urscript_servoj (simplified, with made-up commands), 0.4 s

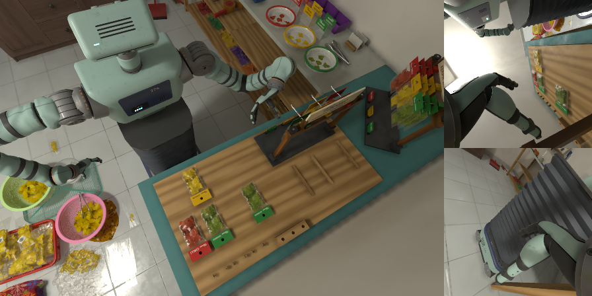R joints -20 99 -47 123 -75 35 38, 63 -379 695, 1 0 -100, -50 87 -1, 81, tips 13 -10 103, 18 89 104, 3 90 105. L joints 14 40 48 125 -118 124 42, 383 355 1028, 80 -23 -55, 26 97 -3, 81, tips 13 13 102, 18 -88 105, 3 -92 104. Torso joints 203. Base. Camera 663 -43 1749, -33 24 -91, 51 86 4
right: servoj([-0.3430, 1.7292, -0.8198, 2.1485, -1.3117, 0.6144, 0.6677])
right: rq_move(0)
right: set_thumb([0.013, -0.010, 0.103])
right: set_index([0.018, 0.089, 0.104])
right: set_middle([0.003, 0.090, 0.105])
left: servoj([0.2473, 0.7012, 0.8317, 2.1796, -2.0560, 2.1567, 0.7414])
left: rq_move(0)
left: set_thumb([0.013, 0.013, 0.102])
left: set_index([0.018, -0.088, 0.105])
left: set_middle([0.003, -0.092, 0.104])
set_torso([0.203])
set_base([0.000, 0.000, 0.0000])

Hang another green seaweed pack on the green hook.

right: servoj([-0.3438, 1.7283, -0.8202, 2.1479, -1.3119, 0.6138, 0.6670])
left: servoj([0.4136, 0.7046, 0.4566, 2.2120, -2.2243, 2.1249, 1.0429])
left: set_thumb([0.013, 0.013, 0.103])
left: set_index([0.018, -0.091, 0.103])
set_base([0.000, 0.000, -0.0001])
